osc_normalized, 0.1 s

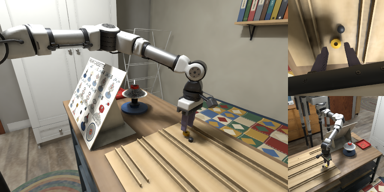R 787 -262 52, 0 -1 -100, -99 -12 0, 39. Base. Camera 345 -548 377, 56 74 -38, 80 -60 3

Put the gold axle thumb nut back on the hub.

[0.000, -0.001, -0.025, 0.000, 0.000, 0.007, 0.30, 0.000, 0.000, 0.000]
